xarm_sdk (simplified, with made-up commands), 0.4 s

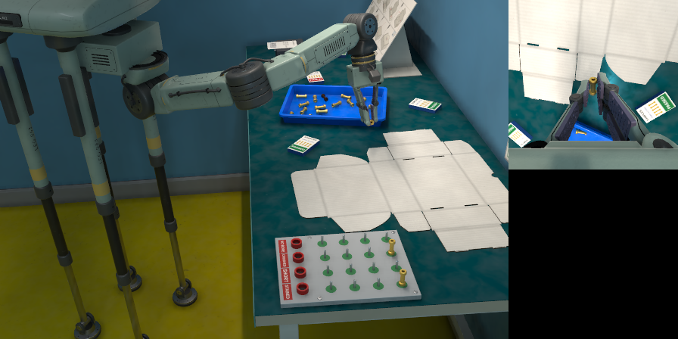R 792 214 114, 18 -12 -98, -80 -59 -7, 13. Base. Camera 1121 -1182 839, -38 76 -53, 91 41 -7
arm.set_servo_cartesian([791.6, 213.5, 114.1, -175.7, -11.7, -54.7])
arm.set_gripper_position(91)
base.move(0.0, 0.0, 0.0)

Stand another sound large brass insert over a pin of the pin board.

arm.set_servo_cartesian([830.0, 106.1, 118.4, -175.5, -29.2, -58.4])
arm.set_gripper_position(57)
